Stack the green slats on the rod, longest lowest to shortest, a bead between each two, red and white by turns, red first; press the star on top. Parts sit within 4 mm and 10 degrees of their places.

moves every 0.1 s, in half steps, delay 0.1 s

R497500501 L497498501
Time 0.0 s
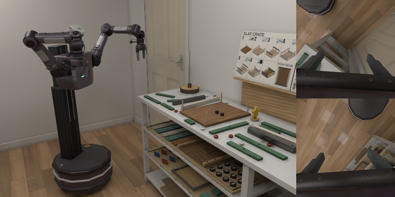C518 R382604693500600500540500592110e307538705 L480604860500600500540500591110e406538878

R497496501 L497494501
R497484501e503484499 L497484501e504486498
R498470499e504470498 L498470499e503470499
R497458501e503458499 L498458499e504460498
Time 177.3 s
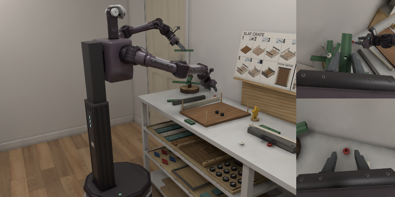C518 R618652756549571551572500431044e543588658 L569577795569571486481500402029e449541825

L514496540501490498500e513494489
L505496516501496498500
hold
hold
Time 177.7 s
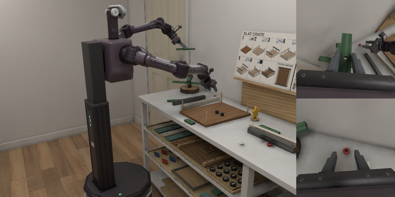C518 R618652756549571551572500431044e543588658 L573576803570571491487500401029e451540824

hold
L497500501
hold
hold
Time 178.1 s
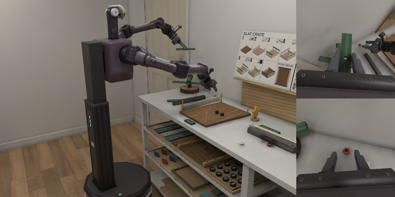C518 R618652756549571551572500431044e543588658 L573576803570571491487500401029e451540824

hold
R497498501
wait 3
R500502504 L504500505
R506512510 L514504512
R515526518 L528508520
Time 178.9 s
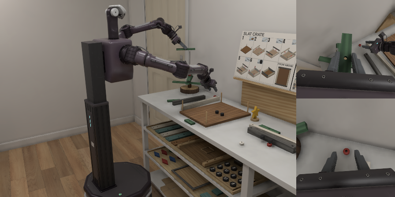C518 R619652757549571551572500431044e543588659 L573576803570570491487500401029e451540823

R521538523 L538508526
R519542523 L533506523
R513540514 L519504515
R503530506 L506504506
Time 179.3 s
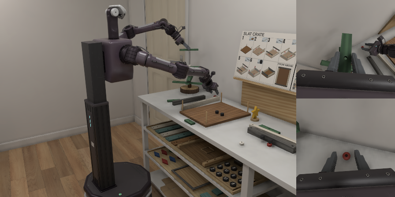C518 R623660761549571551572500431044e543591668 L581578808570571491487500401029e457541819

R497520501501500498460 L497508501
R496508500501500498460 L494512499
R496502500500500500460 L496518500
L497530501
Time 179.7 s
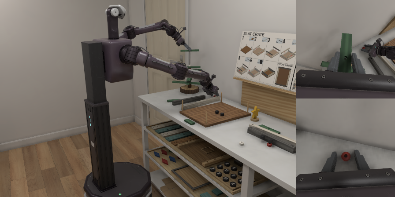C518 R624666762549570551572500431044e542594671 L582580809570571491487500401029e458542819

L497542501
R498496499500500500467 L496546500
L496548500
L496566500
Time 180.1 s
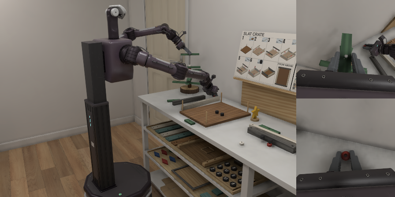C518 R624666762549571551572500431021e542594672 L582589809570571491487500401029e458546821

L496578500
L496566500
L496540500
L496520500
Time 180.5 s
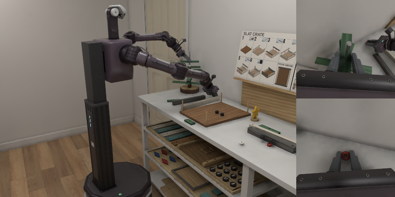C518 R624666762549571551572500431021e542593672 L582604809570571491487500401029e458554823

L496510500500500500515
L496506500
L497504498
hold
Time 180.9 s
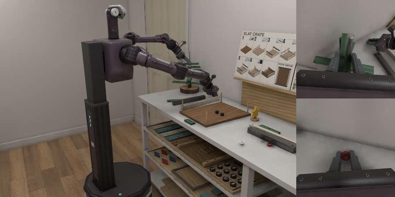C518 R624666762549571551572500431021e542593672 L582608809570571491487500401029e458555823

hold
hold
hold
L497498501
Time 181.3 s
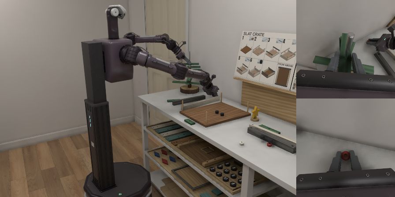C518 R624666762549571551572500431021e542593672 L582608809570571491487500401037e458555823

hold
hold
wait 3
L494498499
hold
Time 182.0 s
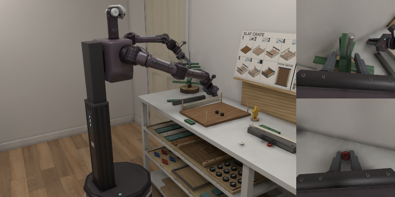C518 R624666762549571551572500431021e542593672 L582608809570571491487500401044e458555823

hold
hold
R497484498 L487490502
R496464500 L475480504
R494436503 L455464507
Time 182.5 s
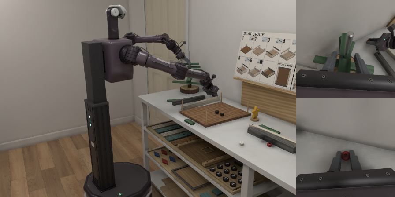C518 R624665762549571551572500431021e542593671 L581607809570571491487500401044e457555824

R487414506500498500500 L438454508
R478400515498492499500 L422450516500502500500
R466400527498488499500 L413456524499506502500
R459402536500484500500 L410466537499512502500
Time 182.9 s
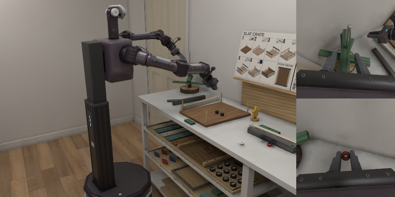C518 R622648764548570552574500433021e544587666 L569598811570570491487500401044e446552831

R457404540499484502500 L411478544500514500500e422494527
R454404541499484502500 L415486544500514500500
R452404540500482500500 L425488538499514502500
R456404537500482500500 L446492527499510502500
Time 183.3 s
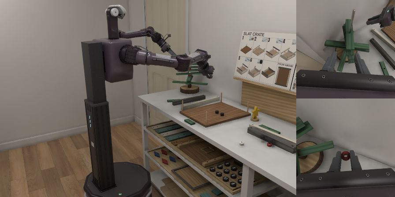C518 R613627772541571557581500442021e546579667 L550593820569570485478501402044e427550837

R457406535500482500500 L467494514500506500500
R456406537502482501500 L484496505500504500500
R456406537500484500500
R454404536500484500500
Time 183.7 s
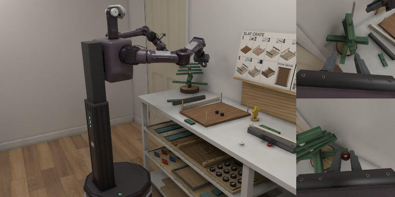C518 R604606781533570563589500453021e547570671 L542592824568571481473500404044e419551839

R454404536499484502500
R449410542499484502500
R444420546500484500500
R438440552501488498500
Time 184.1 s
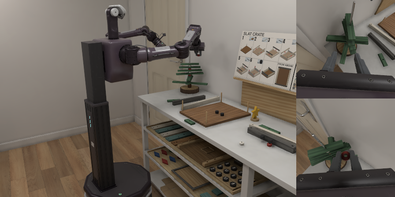C518 R594586790525571566594500465021e546560680 L542592824568571481472500404044e419551839

R435462553500494500500
R450482540500498500500 L499500497
R467492525
R485498510
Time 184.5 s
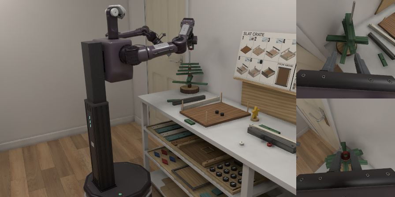C518 R581576801521571567595500470021e544554689 L542592824568571481472500404044e419551839

hold
hold
hold
hold
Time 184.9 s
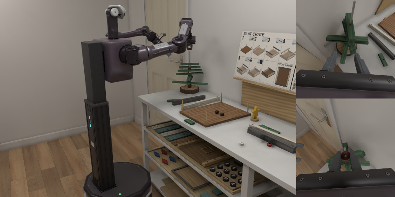C518 R579576803521571567595500470021e544554690 L542592824568571481472500404044e419551839

hold
R498500495 L499498497
R499500493
L500498496
hold
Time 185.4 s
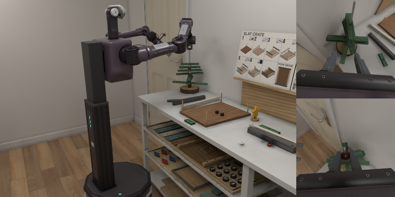C518 R579577802521571567595500470021e544554690 L542592824568571481472500404044e420551839

hold
R498498496
R498498499
R501500507
R502504517
R504508530
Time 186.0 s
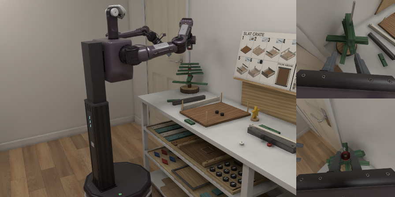C518 R580577803521571567595500470021e544554691 L542592824568571481473500404044e420551839

R505508532
R503506523
R501504510
R498506499
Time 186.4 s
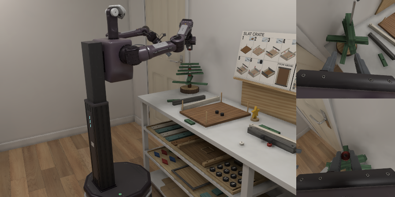C518 R581579810521571567595500470021e541553697 L542592824568571481473500404044e420551839

R498512495
R498514495
R499522497
R499532497
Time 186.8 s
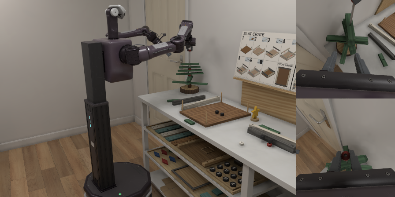C518 R581581810521571567595500470021e542555697 L542592824568571481472500404044e420551839

R498538496
R498538496
R498550496
R498568495
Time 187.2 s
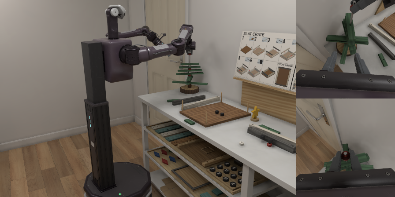C518 R581589810521571567595500470021e543559695 L542592824568571481472500404044e420551839

R498568496
R499546497
R499526497
R498514495
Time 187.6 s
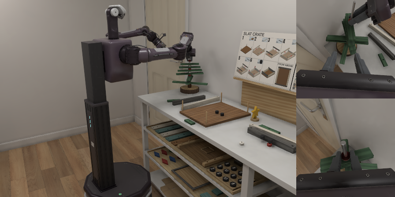C518 R581602810521571567595500470021e544566693 L542592824568571481472500404044e420551839

R498508495500500500523
R498502496
R498502496
hold
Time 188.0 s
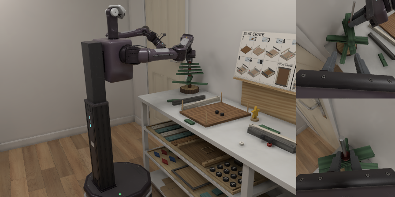C518 R581605810521571567595500470025e544568693 L542592824568571481473500404044e420551839

R499498497
hold
hold
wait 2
R495490488
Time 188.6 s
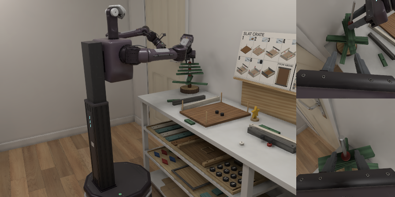C518 R581605810521571567595500470044e544568693 L542592824568571481472500404044e420551839

R491480474
R486464455
R483452437
R490446421503504499500
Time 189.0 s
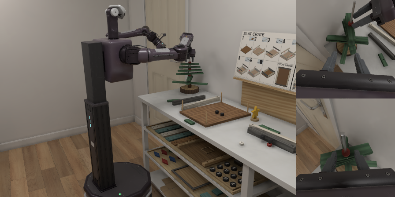C518 R579601805521571567595500470044e545567688 L542592824568571480472500404044e420551839

R502450411504510500500
R519460405505518498500
R534468404508522498500
R538474404508524498500
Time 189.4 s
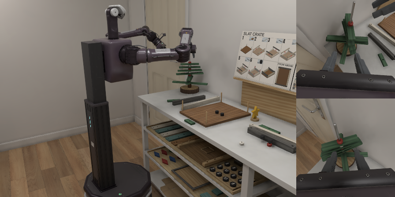C518 R580590787528568568593500463044e547566671 L542592824568571481472500404044e420551839

R538474404507524495500
R536472403507524495500
R536472403507524495500
R538472404507524495500
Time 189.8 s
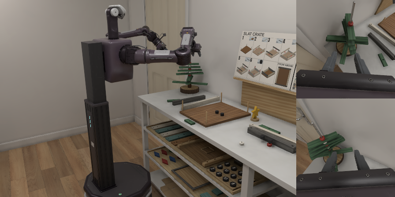C518 R589585766542563565584500446044e545567653 L542592824568571481472500404044e420551839

R538472404507524495500
R538472404507524495500
R538472404506526494500
R536472403507526492500
